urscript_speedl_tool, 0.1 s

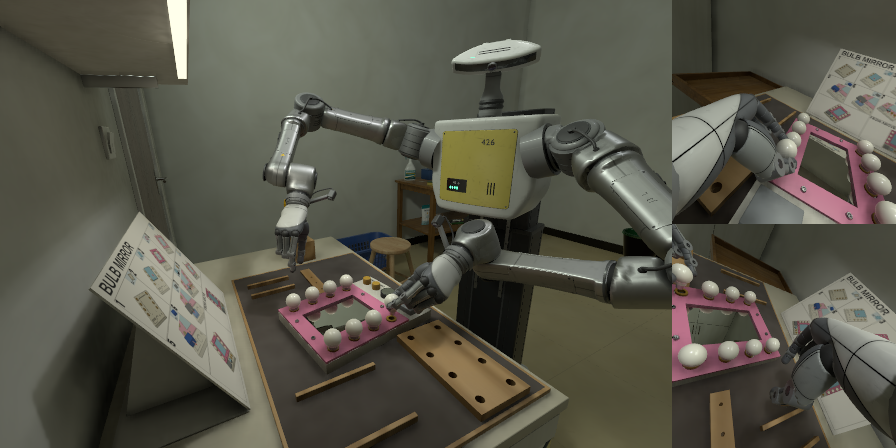R -114 315 707, -2 100 -9, -24 -9 -97, 25, tips 14 22 134, 16 79 135, 7 47 80, -11 43 71. L 105 345 560, -78 61 15, 26 10 96, 15, tips 15 -29 134, 17 -72 135, 7 -48 68, -11 -47 60. Base. Camera 426, -1 29 96, 100 5 0

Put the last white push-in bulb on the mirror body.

speedl(in_tool([0.000, 0.000, 0.000, 0.00, 0.00, 0.00]), a=5) # right
rq_move(193) # right
set_thumb([0.000, 0.000, 0.000]) # right
set_index([0.000, 0.000, 0.000]) # right
set_middle([0.000, 0.000, 0.000]) # right
set_ring([0.000, 0.000, 0.000]) # right
speedl(in_tool([-0.005, 0.000, 0.008, 0.11, 0.00, 0.15]), a=5) # left
rq_move(255) # left
set_thumb([0.000, -0.010, 0.000]) # left
set_index([0.000, 0.000, 0.000]) # left
set_middle([0.000, 0.000, 0.000]) # left
set_ring([0.000, 0.000, 0.000]) # left
set_base([0.000, 0.000, 0.00])
